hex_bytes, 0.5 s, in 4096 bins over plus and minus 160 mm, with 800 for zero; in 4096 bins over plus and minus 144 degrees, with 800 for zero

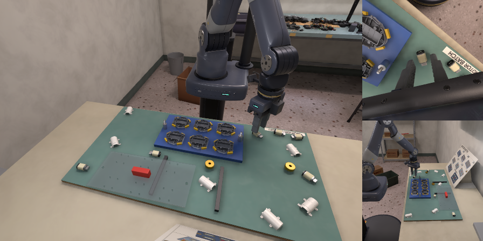R 247 426 482, 0 100 0, 79 0 61, 32. Base. Camera 476, -2 63 77, 100 3 0

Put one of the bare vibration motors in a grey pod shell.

7F17EF8C77F980080EB5E800800800
